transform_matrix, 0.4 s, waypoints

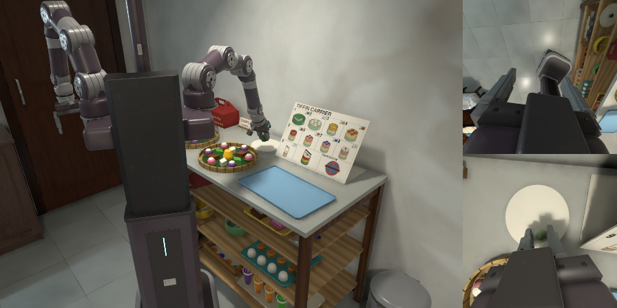R 464 -558 70, 36 -33 -87, -67 -74 0, 31. L 313 364 269, 0 0 -100, 27 -96 0, 94. Base. Camera -1199 -86 790, 89 -15 -43, -18 -98 -3
right matrix: 0.646 -0.670 0.365 0.464 -0.581 -0.742 -0.334 -0.558 0.495 0.004 -0.869 0.070; gripper: 0.031
left matrix: 0.964 0.267 -0.005 0.313 0.267 -0.964 -0.003 0.364 -0.005 0.001 -1.000 0.269; gripper: 0.094
base: 0.000 0.000 0.000

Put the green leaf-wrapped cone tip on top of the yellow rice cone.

right matrix: 0.650 -0.667 0.365 0.462 -0.579 -0.745 -0.331 -0.551 0.493 0.004 -0.870 0.080; gripper: 0.030
left matrix: 0.964 0.267 -0.004 0.314 0.267 -0.964 -0.003 0.364 -0.004 0.002 -1.000 0.269
